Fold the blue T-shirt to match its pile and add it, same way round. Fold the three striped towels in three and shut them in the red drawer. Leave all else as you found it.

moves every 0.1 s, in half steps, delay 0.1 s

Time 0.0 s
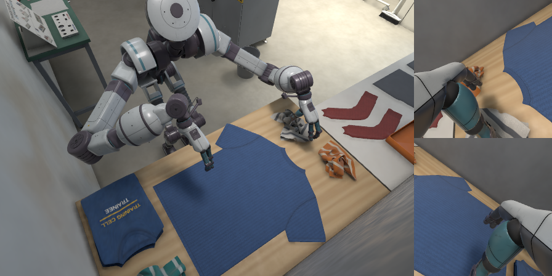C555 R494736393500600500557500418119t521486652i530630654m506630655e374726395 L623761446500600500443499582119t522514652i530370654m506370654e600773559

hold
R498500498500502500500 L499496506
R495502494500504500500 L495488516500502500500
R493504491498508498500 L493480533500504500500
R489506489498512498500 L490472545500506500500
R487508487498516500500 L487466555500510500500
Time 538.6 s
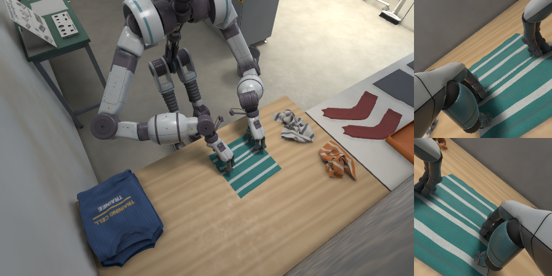C555 R522784412501600499564499423040t521529653i530589655m505589654e389727424 L562785441501600500450501587034t522468652i530414654m506413654e569770568

Rt501496501i500499500 Li500501500m500502500 B449533487
Ri500499500m501499500 Lt500503501 B450533487
Rt501496501 L502502498t500504501 B453531487
Rt501496500 B460526489
B470520492
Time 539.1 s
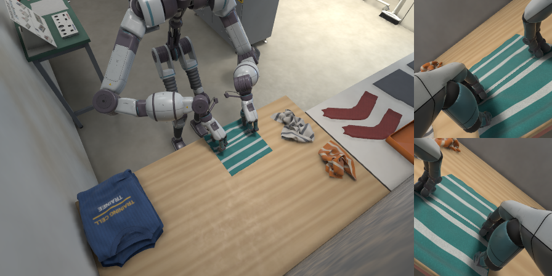C555 R515784441501600499561499421040t521527654i530588655m506588654e382727459 L557785468501600499454501589032t522467652i530415654m506415654e569770595

B482512495
Rt501499500 Li500499500
hold
Rt501500500
Rt499502500
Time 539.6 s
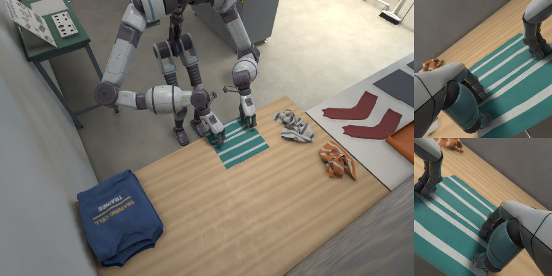C555 R513784448501600499560499420044t523523654i530588655m506588654e380727471 L556785474501600499455501589035t521470653i530415654m506416654e570770604

Rt498504500 L500504502
hold
Rt498504500i500501500
R500506496500500500500t499504499
Rt499504499
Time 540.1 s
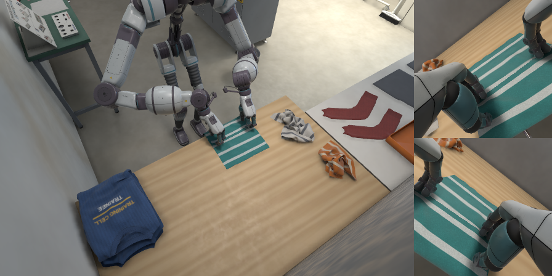C555 R513784448501600499560499420042t522526654i530588655m506588654e380727470 L555785474500600499455501589034t522469653i530415654m506416654e570770603

R500506498i500500499
R500500500500500500500 L500500500
Rm499501500
R502502496 L502502496
R503502494t500499500i500500501 L503502494
R505502491 L505502493
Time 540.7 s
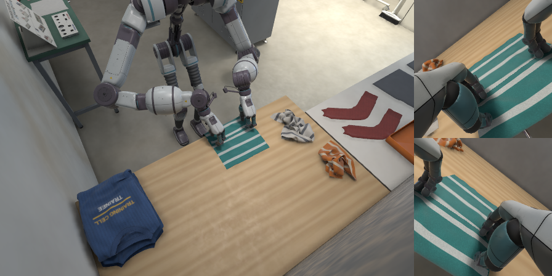C555 R513784448501600500560499420039t521529653i530588654m506588654e381727470 L556785474500600499455501589034t522470653i530415654m506416654e570770603

R505504491 L505504491
R505504491t500499501 L505504491
R503506494 L503504492
R503506494i500501500
Rt501501500i500501500 L502504498
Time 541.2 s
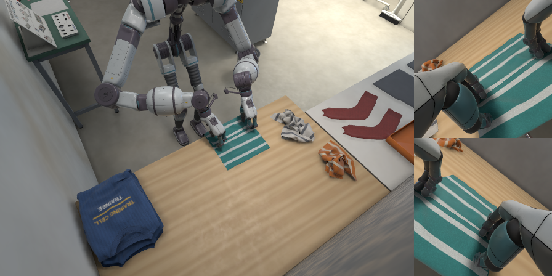C555 R514784446501600500560499420042t521526654i530587655m505589654e382727470 L557785472500600499455501589035t522470653i530415654m506416654e570770601

Rt501502500
Rt501503499i500501500
hold
R500500500t501503499 L500498500
R498490502496500498500t500503500i500502500 L500488500498500498500
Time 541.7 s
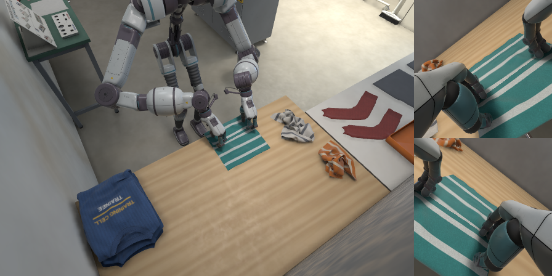C555 R514784446500600500560500420041t521527653i530588655m505589654e382727470 L557785472500600499455501589035t522470653i530415654m506416654e570770601

R498476504494498497500t500502500 L498476502494502497500
R495466509491498495500t500499500i499500500 L497464508492504497500t499502500i500497500m500496500
R491466513487498491500i500499500 L491466515487502493500
R488476519483498486500 L488474519479502490500
R484484524478498484500 L482486526475502488500
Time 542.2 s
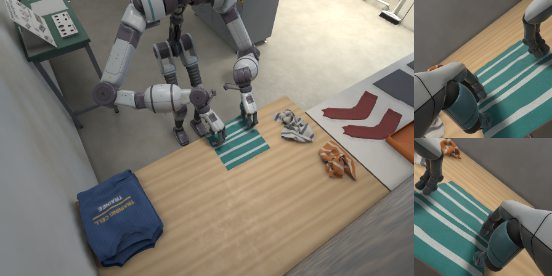C555 R514778447505600493560492421040t522528653i529589655m505589654e378726471 L556778473504600493457508590038t521471653i530412654m506413654e571770603

R479490530476500482500e454506528 L481488530475500488500
R479492534478500482500 L479492532475500488500
R477496534478500482500 L479494534475500488500
R479498534476500482500 L477498534475500488500e481506578
R479500534476500484500 L477500534473500488500e477504578
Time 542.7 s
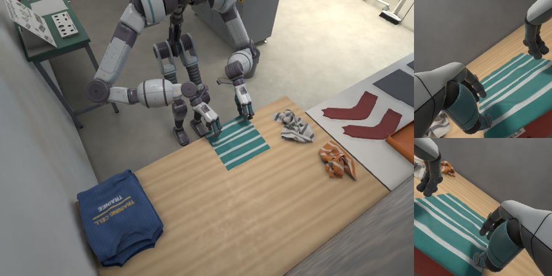C555 R509775454520595474557467425041t522528653i530588655m505589654e367728478 L552775480514595471459532586040t521472653i530412654m506412654e567772621

R479504532478500484500 L479504532473500488500
R481508532478500482500 L481510532473500488500
R481514530476500482500 L481512532473500486500
R481520532476500482500 L479518532475500486500
R481526530476500482500e476522542 L481524530475500488500e443504576
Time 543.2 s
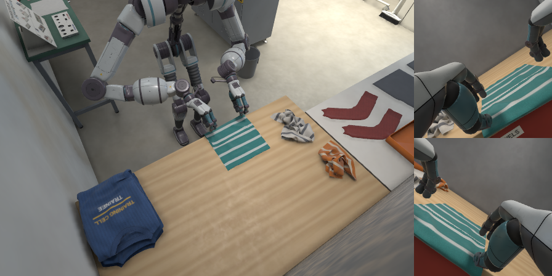C555 R504775461534583456551444434041t522528653i530588655m505589654e357733489 L547775488524583450464556575040t521472653i530412654m506412654e559774642

R482530528476500482500 L482528526473500488500e434504570
R488534521476500484500 L486534519473500486500e423504563
R491538515476500484500 L489538513473500486500e414508550
R496540504478500484500 L497540506475500488500
R500546500483500486500 L500546500479500490500
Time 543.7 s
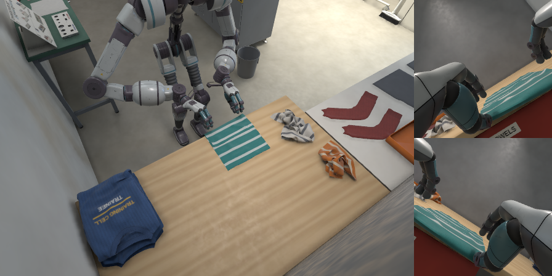C555 R501781467545566440540425448041t522528653i530588655m505589654e353739500 L544781493532566432472575559040t521472653i530412654m506412654e542775658

R504538496487500489500 L503542494485500493500
R504532496491500493500 L503534494489500495500
R504518496494500497500 L504518496
hold
L500502500
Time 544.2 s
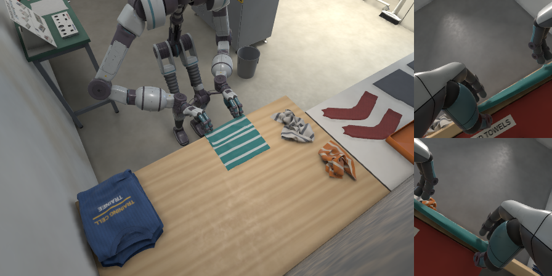C555 R502789466551555433533416457041t522528653i530588655m505589654e356746504 L545789492536555424477584549040t521472653i530412654m506412654e532776660

hold
hold
R502502498 L500500498
R504502496 L502502496
R507504491 L505504491
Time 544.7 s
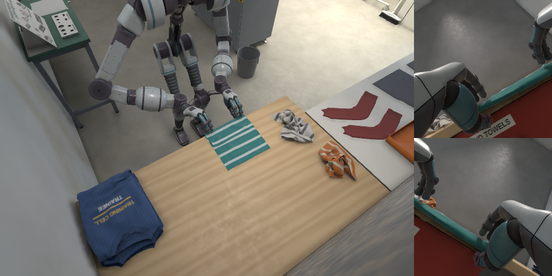C555 R502789466551555433533416457041t522528653i530588655m505589654e356746504 L545789492536555425477584549040t521472653i530412654m506412654e532776660

R509504487 L509504487
R510502483 L510502483
R510500481 L510500481
R510500481 L510500481
R508500481 L510498483
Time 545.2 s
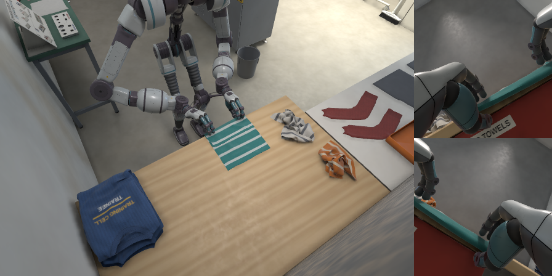C555 R504790462551554433533416457041t522528653i530588655m505589654e358747503 L547790488536555424476584549040t521472653i530412654m506412654e533778656

R507494485 L511492487
R505486491e503492488 L507486491
R504480496 L504482496
R502478498 L500480498
R500480500 L500480500
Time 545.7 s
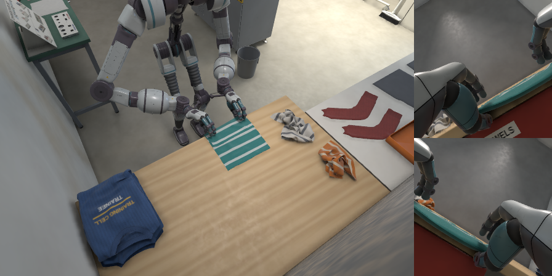C555 R506787459551555433533416457041t522527653i530588655m505589654e359746501 L549787485536555425476584550040t521472653i530412654m506412654e533778653

R500482500 L500480500
R502486500t499501500 L500484498
R502488500 L500490498
L500494500
R500498498t500501501
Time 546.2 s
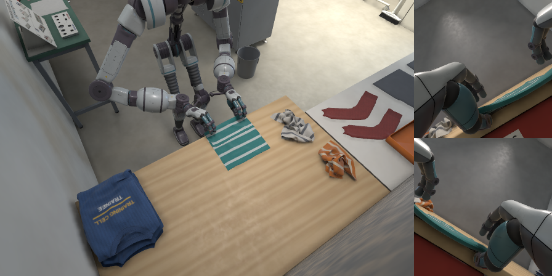C555 R506783459551555433534416457041t521527653i530588655m505589654e358745501 L549783485536555425476584550041t521472653i530412654m506412654e533778653

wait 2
Rt500502500m500499500
Ri500496500m500496500 Lt500496500i500503500m500504500
Ri500495500m500495500 Lt500495500i500504500
Ri500495500m500495500 Lt500500501m500504500
Ri500495500m500495500 Lt500502500i500504500m500504500
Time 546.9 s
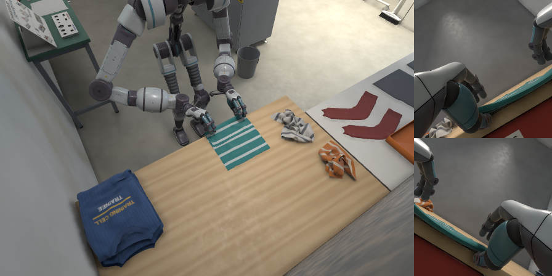C555 R506783459551555433534416457038t521527654i530585655m505585654e358745501 L549783485536555425476584550036t521470653i530414654m506414654e533778653

Ri500495500m500495500 Li500504500m500504500
Rt500501499i500495500m500495500 Li500504500m500504500
Ri500495500m500495500 Li500504500m500504500
Ri500495500m500495500 Li500504500m500504500
Ri500495500m500495500 Li500504500m500504500
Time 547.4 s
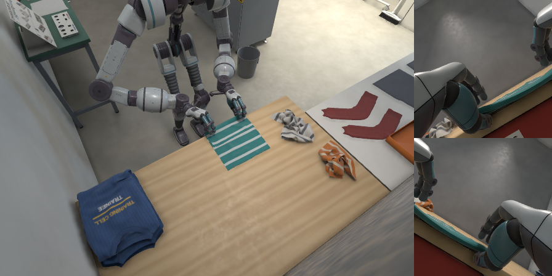C555 R506783459551555433534416457030t521527653i530578655m505578655e358745501 L549783485536555425476584550032t521472653i530420654m506420654e533778653

Ri500495500m500495500 Li500504500m500504500
Ri500495500m500495500 Li500504500m500504500
Ri500495500m500495500 Li500504500m500505500
Ri500494500m500495500 Li500504500m500505500
Ri500494500m500495500 Li500504500m500505500
